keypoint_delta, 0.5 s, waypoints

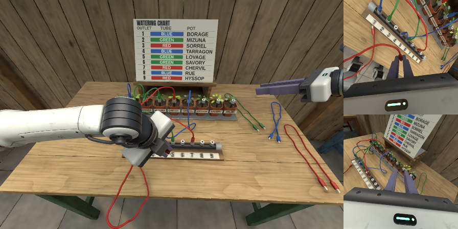R 315 292 411, -54 56 63, 76 0 65, 24. L -19 415 244, 25 92 31, 63 -39 67, 13. Base. Head -8 45. Camera 576, 0 71 70, 100 0 0

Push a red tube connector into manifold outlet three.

R499500500500499498499499499 L478513530442462573446446607 B500500500
